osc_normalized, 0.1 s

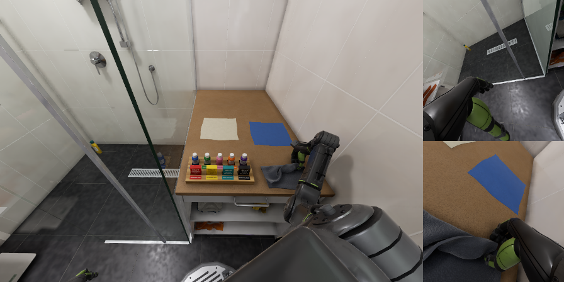R 308 -641 842, -22 9 -97, 83 -51 -23, 34, tips 15 22 124, 21 71 126, 4 71 125, -13 71 121, -28 73 109. L 280 320 724, -17 1 -99, -99 0 17, 96, tips 15 12 123, 21 -106 124, 4 -106 125, -13 -107 122, -28 -104 102. Base. Head -27 42. Camera 94 -39 1421, 66 -34 -67, -45 -89 0

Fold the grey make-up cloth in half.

[0.014, -0.006, -0.005, 0.000, 0.000, 0.000, 0.31, 0.000, 0.000, 0.000, 0.000, 0.000, 0.000, 0.000, 0.000, 0.000, 0.000, 0.000, 0.000, 0.000, 0.000, 0.000, 0.000, 0.000, 0.000, 0.000, 0.000, 0.000, -1.00, 0.000, 0.000, 0.000, 0.000, 0.000, 0.000, 0.000, 0.000, 0.000, 0.000, 0.000, 0.000, 0.000, 0.000, 0.000, 0.000, 0.000, 0.000, 0.000, 0.000]
